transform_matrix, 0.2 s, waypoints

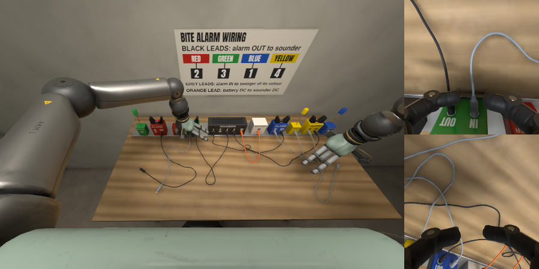R 430 -515 127, 10 14 -99, -64 76 5, 24, tips 0 -22 129, 23 102 130, 0 20 130, -23 103 129. L 581 70 68, 4 -11 -99, 11 99 -10, 25, tips 0 22 129, 23 -100 132, 0 -20 131, -23 -102 129. Base. Head 0 52. Camera 131 -3 661, 62 0 -79, 0 -100 0
right matrix: -0.759 -0.644 0.096 0.430 -0.630 0.764 0.142 -0.515 -0.165 0.048 -0.985 0.127; gripper: 0.024; thumb: 0.000 -0.022 0.129; index: 0.023 0.102 0.130; middle: 0.000 0.020 0.130; ring: -0.023 0.103 0.129
left matrix: -0.993 0.110 0.037 0.581 0.105 0.989 -0.105 0.070 -0.048 -0.101 -0.994 0.068; gripper: 0.025; thumb: 0.000 0.022 0.129; index: 0.023 -0.100 0.132; middle: 0.000 -0.020 0.131; ring: -0.023 -0.102 0.129
base: 0.000 0.000 0.000
head: -0.002 0.903

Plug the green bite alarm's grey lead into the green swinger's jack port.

right matrix: -0.759 -0.644 0.096 0.430 -0.630 0.764 0.142 -0.515 -0.165 0.047 -0.985 0.127; middle: 0.000 0.020 0.131
left matrix: -0.941 0.338 0.019 0.559 0.334 0.936 -0.111 0.079 -0.055 -0.098 -0.994 0.076; index: 0.023 -0.104 0.128; middle: 0.000 -0.021 0.131
head: -0.004 0.904
